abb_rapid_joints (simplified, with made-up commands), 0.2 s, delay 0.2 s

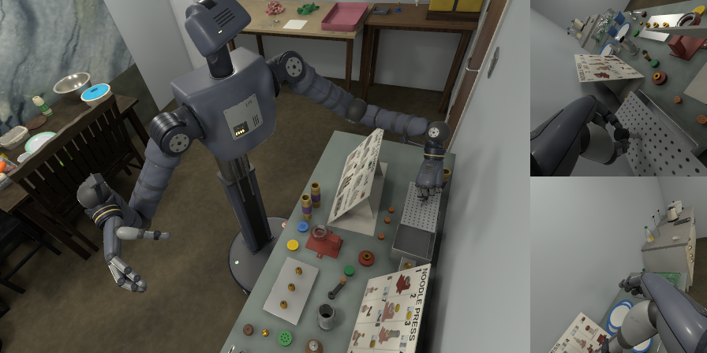R joints -4 41 62 136 68 -87 74, 400 -438 1384, 70 56 -44, 63 -77 1, 96, tips 15 -12 123, 21 106 124, 4 106 125, -13 107 122, -28 104 102. L joints 30 38 -7 72 71 -80 -83, 586 376 1040, 25 8 -97, -29 96 0, 6, tips 15 -33 124, 15 -64 125, 7 -45 63, -10 -43 56, -22 -41 51. Torso joints 908. Base. Camera 850 -358 1963, -59 31 -74, 60 78 -15
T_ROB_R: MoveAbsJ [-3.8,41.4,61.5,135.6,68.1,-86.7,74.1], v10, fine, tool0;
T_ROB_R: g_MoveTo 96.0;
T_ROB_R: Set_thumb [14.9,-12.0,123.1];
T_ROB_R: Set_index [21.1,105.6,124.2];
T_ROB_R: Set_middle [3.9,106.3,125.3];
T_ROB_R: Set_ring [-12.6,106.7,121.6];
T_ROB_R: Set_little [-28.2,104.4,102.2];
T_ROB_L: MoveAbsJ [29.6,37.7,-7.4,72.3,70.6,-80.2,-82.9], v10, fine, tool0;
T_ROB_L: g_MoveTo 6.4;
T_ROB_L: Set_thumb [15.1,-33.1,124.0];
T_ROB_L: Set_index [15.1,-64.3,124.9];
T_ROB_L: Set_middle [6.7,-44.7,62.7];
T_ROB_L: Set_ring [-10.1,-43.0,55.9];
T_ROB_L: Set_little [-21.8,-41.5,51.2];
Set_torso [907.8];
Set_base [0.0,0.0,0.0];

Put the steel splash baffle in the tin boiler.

T_ROB_R: MoveAbsJ [-3.8,41.3,61.8,135.8,68.3,-86.8,74.1], v10, fine, tool0;
T_ROB_L: MoveAbsJ [32.9,31.5,-11.6,65.1,66.6,-74.9,-84.7], v150, fine, tool0;
T_ROB_L: g_MoveTo 0.0;
T_ROB_L: Set_thumb [16.2,-48.6,119.1];
T_ROB_L: Set_index [17.6,-49.1,120.2];
T_ROB_L: Set_middle [6.7,-44.8,62.6];
T_ROB_L: Set_ring [-10.4,-42.5,56.0];
T_ROB_L: Set_little [-21.1,-40.7,52.0];
